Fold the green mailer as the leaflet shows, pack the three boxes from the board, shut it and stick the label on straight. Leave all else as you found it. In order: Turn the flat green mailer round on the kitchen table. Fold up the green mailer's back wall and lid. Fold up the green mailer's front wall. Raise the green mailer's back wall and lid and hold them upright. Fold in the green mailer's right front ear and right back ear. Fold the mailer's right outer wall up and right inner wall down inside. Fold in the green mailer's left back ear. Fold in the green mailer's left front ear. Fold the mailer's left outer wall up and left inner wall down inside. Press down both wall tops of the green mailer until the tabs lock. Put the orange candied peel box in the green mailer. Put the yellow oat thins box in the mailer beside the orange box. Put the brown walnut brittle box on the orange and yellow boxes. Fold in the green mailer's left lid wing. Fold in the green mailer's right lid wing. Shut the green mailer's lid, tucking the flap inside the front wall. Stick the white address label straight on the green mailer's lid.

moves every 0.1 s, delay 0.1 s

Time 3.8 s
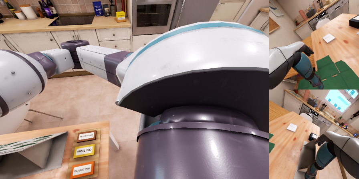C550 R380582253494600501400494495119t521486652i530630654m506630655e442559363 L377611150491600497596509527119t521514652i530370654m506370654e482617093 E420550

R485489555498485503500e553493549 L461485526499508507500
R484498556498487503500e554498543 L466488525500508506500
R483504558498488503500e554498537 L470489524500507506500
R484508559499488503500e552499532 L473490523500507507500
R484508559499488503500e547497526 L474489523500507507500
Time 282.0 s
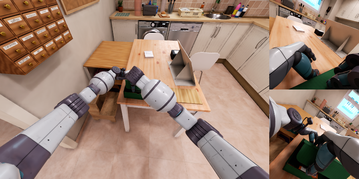C548 R503639394502599512514488598101t521496653i530618655m506617654e585623291 L514659429576559472466500406040t521472653i530412654m506411654e427605316 E504548

R500503501
R500503501498500501500e502497502
R500504501e502498502
R501504502498500500500
R500504501498500500500t500502501 Lt501500500
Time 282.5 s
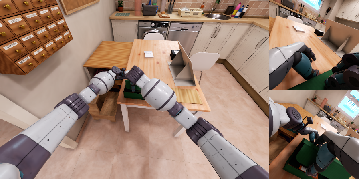C548 R503640394501599510514490599103t521495653i530619655m506618654e585622292 L514659429576559473466500406041t521473654i530412654m506411654e427605316 E504548

R500504501m500499501
R500505500497500501500t500504501 Lt500499500
Rt501507501i500497500m500498501
R500505500497500500500t501510501i500496500m500496500
R500506499497500500500i500495501
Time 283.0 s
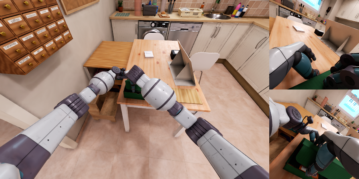C548 R503640395501600509514491599103t522496653i530619654m506619654e584622293 L514658429576559473466500406040t521472654i530412654m506411654e427605316 E504548

R500506499t500507501
Rt500504501m500497501
Rt500503500i500498500
Rt500501500i500499500m500498501
hold
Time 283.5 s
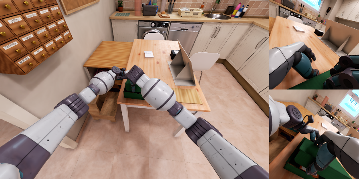C548 R503641394501600508514492599099t522499653i530617655m506618654e584622293 L514658429576559473466500406040t521472654i530412654m506411654e427605316 E504548

R500505501496500501500t499501500i500499500
R500507501495500501500i500500501m500499500
R500507501495500501500t499502500i500501500
R501507501495500501500
R501507501495500501500
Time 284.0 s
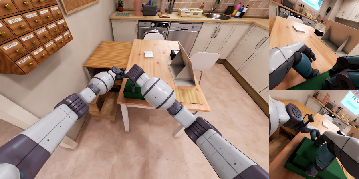C548 R503642395500600504514496599102t521495653i530618655m506618653e584621294 L514658429576559473466500406040t521472654i530412654m506411654e427605316 E504548

R500508500494500501500
R500508500494500501500t500504501
R500508500494500501500t500504501 Lt500501499
hold
hold
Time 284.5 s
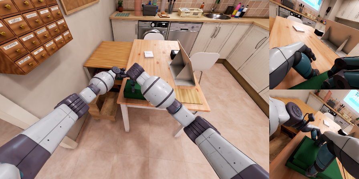C548 R503642394500600500514500599105t521493653i530618655m506619653e583621294 L514658429576559472466500406039t521471653i530412654m506411654e427605316 E504548

Rt500507501i500499500
Ri500498500 Lt500503500
R501505499
R501500498t500506501i500499500 Lt500503501
R502495495t500505501 Lt500503501
R503492489t500503501i500501500
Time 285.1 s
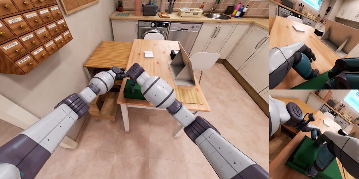C548 R503642393500600499513501599102t522496653i530617655m506620654e583621294 L514658429576559472466500406041t521473653i530412654m506411654e427605316 E504548

R504490483 Lt500499500
R505491478t500499500m500501501
R505493475m500501500e512503492
R505494474m500501500 Lt500499500
R505494475
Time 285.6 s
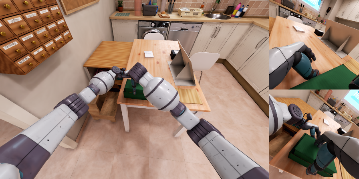C548 R505637382499600498514503599100t522498654i530618655m506618655e588623290 L514658429576559473466500406041t521473653i530412654m506411654e427605316 E504548

R504494476
R504497478
R503502483
R501507488
R501512493
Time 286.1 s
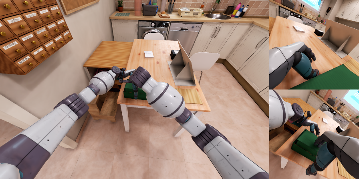C548 R508636371499600497514503599100t522498654i530618655m506618654e592626284 L514658429576559473466500406041t521473653i530412654m506411654e427605316 E504548

R500514495
R500513497
R500512498
R501512499e503501496
R500511499m500498501e503500497
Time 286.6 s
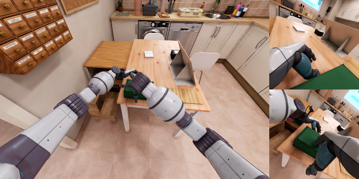C548 R508642369500600497514503599101t522498654i530618655m506619654e593628281 L514658429576559473466500406041t521473653i530412654m506411654e427605316 E504548

R500509500
R500507500
hold
hold
hold
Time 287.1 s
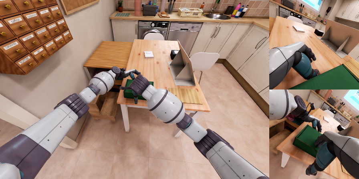C548 R508645369500600498514502599100t522498654i530618655m506618654e594628281 L514659429576559473466500406040t521472653i530412654m506411654e427605316 E504548

L497496511
L493491520500501500500
R500504500m499499500 L488483520500500502500
L482477514501498503500
L474470510502497504500
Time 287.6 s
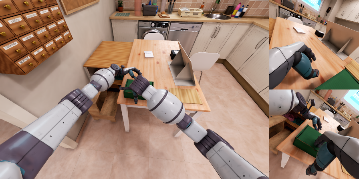C548 R507645369500600499513501599100t522498654i530618655m506618654e593628280 L510654436575560473466500406040t521472653i530412654m506411654e428599320 E504548

Rm499500501 L471467506502496505500e459487497
L470467503501495505500e454486495
L469468499501495505500e453486492
L468469491501494505500e448486486
L467469484501492505500e443483481
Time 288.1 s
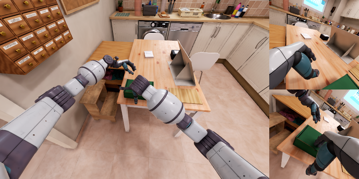C548 R508645369500600499513501599100t522498654i530618655m506618654e594628280 L494636437571568481475500403040t521472653i530412654m506411654e403591316 E504548

Rm500500501 L466471478501491505500e442481478
L467472476501492505500e447479477
L468473476500492505500e453478477
L471474479500492504500e460478479
R500503500 L477481482500494503500
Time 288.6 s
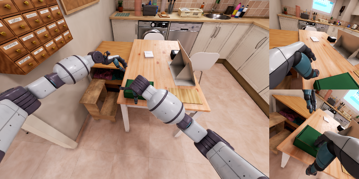C548 R508645369500600498513502599100t522498654i530618655m506618654e594628280 L476621425566575494491500400040t521472653i530412654m506411654e376580304 E504548

R500502500 L484488485500496503500
R500501500m500499501 L490493489499497502500
R500500501 L493495492499497501500
R500499501 L494496492500497500500
R500498500 L494497491500498501500
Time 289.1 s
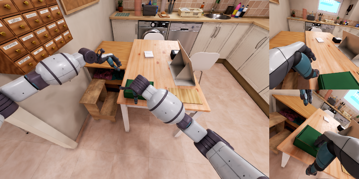C548 R508644369500600498513502599100t522498654i530618655m506618655e594628280 L469615418563577500500500400040t521472653i530412654m506411654e367576297 E504548

R500497500 L494497491500498501500
R500497500 L495496491500498501500
R500497500m500500499 L495497490499497501500
R500497500 L494496491
R501496500 L494496490500497500500
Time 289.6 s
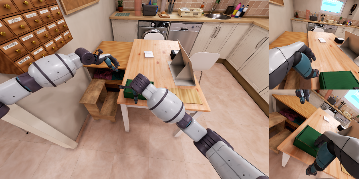C548 R508643369499600497514503599100t522498654i530618655m506618655e593628281 L466613413562578503505500400040t521472653i530412654m506411654e363574293 E504548

R502494499501500500500 L493496489500497501500
R505487497503500499500 L493496485500496502500
R508480495505500499500 L491494481500494502500
R511474493506500499500 L489494477499493502500e484492483
R512473493506500499500 L490494477499494502500e485491484
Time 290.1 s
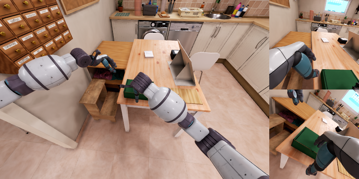C548 R510636367500600502514498599100t522498654i530618655m506618654e597626281 L461610405560580508513500401040t521472653i530412654m506411654e356572286 E504548

R508483496 L494496486500496501500
R503495499501500500500 L498499496
hold
hold
R501498497502495500500i500498500m500498500 L502494497503507502500t500498500i500501500m500502500
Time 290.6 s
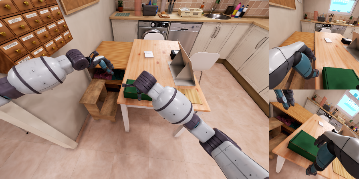C548 R513630366501600507514493599100t522498654i530618655m506618654e599625280 L459609400558581511518500402040t521472653i530412654m506411654e354571283 E504548

R503494494504490501500t500504500i500495500m500495500 L505487493508513504500t500495500i500504500m500505500
R505493493505489502500t500507500i500492500m500491500e525494489 L506483492510515505500t500495500
R505494494505489502500t500510500i500490500m500490500 L506484493509515505500t500495500i500504500m500505500
R504495495505489502500t500510500i500489500m500489500 L506485494509515504500t500496500i500504500m500505500
R504495496505489502500t500510500i500489500m500489500 L505486493509515504500t500496500i500504500m500505500
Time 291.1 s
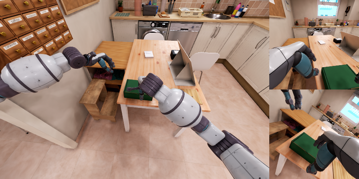C548 R515627364497599515496485599082t522506654i530608655m506608654e610623275 L461602397554584510494515401030t522467653i530417654m506417654e352567282 E504548

R505494495505489502500t500509500i500489500m500489500 L505485493509514504500t500496500i500504500m500505500
R505493494505489502500t500509500i500489500m500489500 L505484493509514504500t500496500i500504500m500505500
R505494494505489502500t500509500i500489500m500489500 L506485493509515504500t500496500i500504500m500505500
R505494495505489502500t500509500i500490500m500490500 L505484493510515504500t499496500i500504500m500505500e498490501
R505494496505489502500t500509500i500495500m500495500 L505485493509515505500t499495500i500504500m500505500e498490501
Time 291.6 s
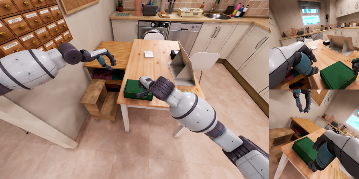C548 R517623362490597523476475594051t522520654i530591655m506591655e623619268 L464594393549586511466530411017t522461653i530423654m506425655e350562281 E504548

R505494496505489502500t500500499i500499500m500499500 L505485493509515505500t500495500i500504500m500505500
R505494495505489502500t500505499i500495499m500497499 L506485493509515504500t500495500i500504500m500505500
R505495494504489502500t500501500i500498500m500499500 L506486493509515504500t500495500i500504500m500505500
R505494495504489502500t500504500m500499500 L506485493509515504500t500495500i500504500m500505500
R505494496505488502500t500501500 L505484493509515504500t500495500i500505500
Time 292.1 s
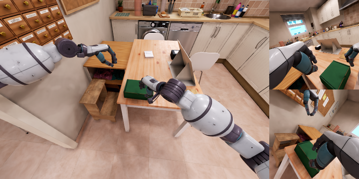C548 R519620359482594529458466584039t522526653i530585654m506586654e634613262 L467586389544589514441540430003t521454653i530429654m506433655e351560282 E504548

R505495496505488502500t500509499i500495499m500497500 L505485492509515505500t500495500i500505500
R505494496505489502500t499501500i501500500m499500500 L506485493509515505500i500505500
R505494495505489502500t500501500i500499500m500499500 L506485493509515504500t500494498i500504499m500502499
R505495496504490502500i500503500m500501500 L504486494508514504500t501489496i500507497m500504498e504499507
R503497498502494502500i500502500 L503492496505509503500t501489496
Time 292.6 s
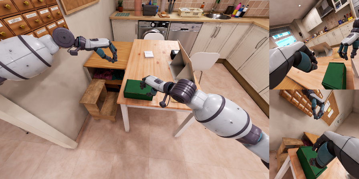C548 R521617357473591533443457570034t522530653i530584654m506585654e644604257 L470578385541590518421544457000t521449653i530434655m506436654e353561285 E504548

Rm500501500 Lt501492497i500505498m500502499
L500500500t500498499i500502499m499500500
hold
Li500501499
Li500502500m501500500 B500499500
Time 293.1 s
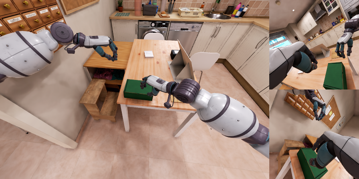C548 R522616356471590533441456568036t522530653i530586654m506586654e645603257 L470576385540590518418544463000t521448653i530433654m505437654e353560286 E504548

Lm501500500 B501497500
B501495500
B501493501
B502492501
B502490501
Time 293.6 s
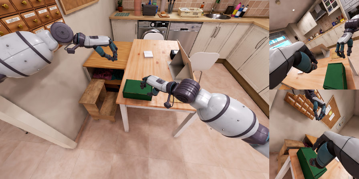C548 R522616356471590533441456568036t522530653i530586654m506586654e645603257 L470576385540590518418544463000t521448653i530433655m506437654e353560286 E504548

B502488501
B503485501
B503483501
B504482501
B504481502
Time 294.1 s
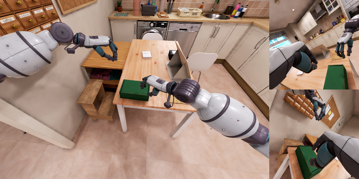C548 R522616356471590533441456568036t522530653i530586654m506586654e645603257 L470576385540590518418544463000t521448653i530433655m506437654e353560286 E504548

B504479502
B504477502
B505475502
B505474502
B505473502
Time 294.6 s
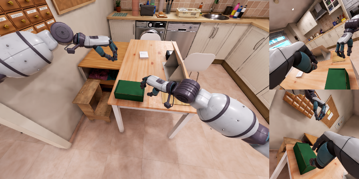C548 R522616356471590533441456568036t522530653i530586654m506586654e645603257 L470576385540590518418544463000t521448653i530433655m506437654e353560286 E504548

B506471502
B506469503
B506468503
B507467503
B507466503
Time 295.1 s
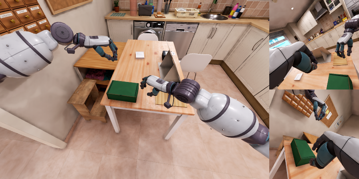C548 R522616356471590533441456568036t522530653i530586654m506586654e645603257 L470576385540590518418544463000t521448653i530433655m506437654e353560286 E504548

B507465503
B507464503
B507464503
B507463503
B508462503
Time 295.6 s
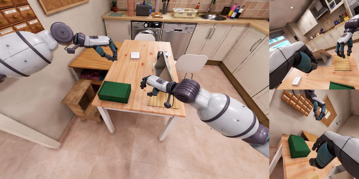C548 R522616356471590533441456568036t522530653i530586654m506586654e643603256 L470576385540590518418544463000t521448653i530433655m506437654e351560286 E504548

B508461503
B508460503
B508460503
B508460503
B508459503
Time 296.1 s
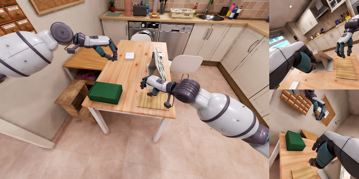C548 R522616356471590533441456568036t522530653i530586654m506586654e645603257 L470576385540590518418544463000t521448653i530433655m506437654e353560286 E504548

B508459504
B508459504
B508460503
B508460503
B508460503
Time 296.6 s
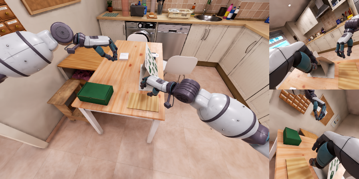C548 R522616356471590533441456568036t522530653i530586654m506586654e645603257 L470576385540590518418544463000t521448653i530433655m506437654e353560286 E504548

B508460504
B508460503
B507460503
B507461503
B507462503
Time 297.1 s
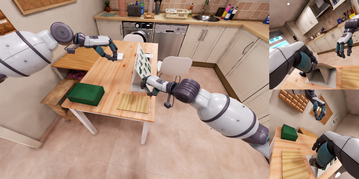C548 R522616356471590533441456568036t522530653i530586654m506586654e645603257 L470576385540590518418544463000t521448653i530433655m506437654e353560286 E504548

B508463503
B508464503
B507465503
B506466503
B506467503
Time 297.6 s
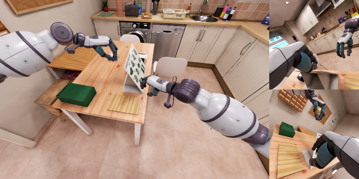C548 R522616356471590533441456568036t522530653i530586654m506586654e645603256 L470576385540590518418544463000t521448653i530433655m506437654e353560286 E504548

B506468503
B506469503
B506471502
B506472502
B505473502
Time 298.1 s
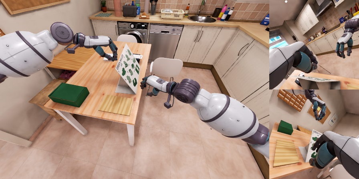C548 R522616356471590533441456568036t522530653i530586654m506586654e645603256 L470576385540590518418544463000t521448653i530433655m506437654e353560286 E504548

B505475502
B505477502
B504478502
B504480502
B504482501
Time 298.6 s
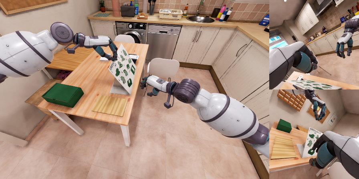C548 R522616356471590533441456568036t522530653i530586654m506586654e645603257 L470576385540590518418544463000t521448653i530433655m506437654e353560286 E504548

B503484501
B503485501
B503487501
B502489501
B501491501
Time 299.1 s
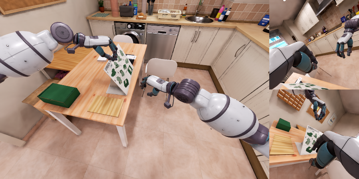C548 R522616356471590533441456568036t522530653i530586654m506586654e645603256 L470576385540590518418544463000t521448653i530433655m506437654e353560286 E504548

B501493501
B501494501
hold
B501498500
B503498500
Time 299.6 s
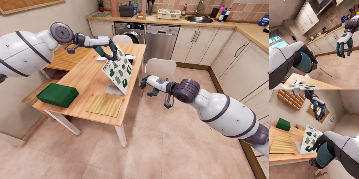C548 R522616356471590533441456568036t522530653i530586654m506586654e645603257 L470576385540590518418544463000t521448653i530433655m506437654e353560286 E504548

B508495503
B514490505
B520485507
B525481509
B531478512
